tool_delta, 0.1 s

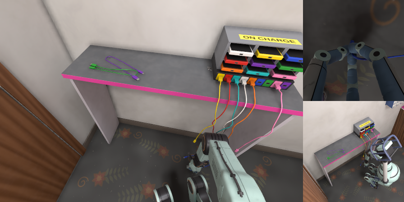R 331 1198 288, 0 100 -1, 100 0 -8, 4, tips 0 -13 148, 9 -9 144, -4 -1 144. Base. Head -15 50. Camera 1253, 0 77 64, 100 0 0

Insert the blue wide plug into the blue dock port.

R500507505500500500499t500503499i487497492m509496494
